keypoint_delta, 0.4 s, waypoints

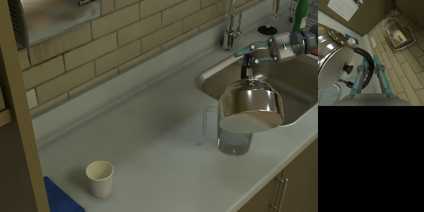R 220 612 1037, -97 19 -18, -26 -77 59, 12. Base. Camera 954, 0 60 80, 100 -1 0

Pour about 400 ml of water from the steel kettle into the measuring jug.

R501498501497491505503510492
